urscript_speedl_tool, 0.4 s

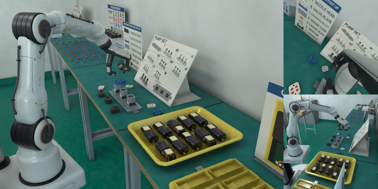R -134 492 1338, -2 100 2, 86 1 52, 21, tips 24 37 155, 24 97 157, 9 62 105, -14 57 93, -30 56 84. Base. Camera 585, -1 42 91, 100 2 0

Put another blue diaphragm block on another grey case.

speedl(in_tool([0.161, 0.129, 0.075, 0.01, -0.07, -0.36]), a=5)
rq_move(216)
set_thumb([0.000, 0.000, 0.000])
set_index([0.000, 0.000, 0.000])
set_middle([0.000, 0.000, 0.000])
set_ring([0.000, 0.000, 0.000])
set_little([0.000, 0.000, 0.000])
set_base([0.000, 0.000, 0.000])
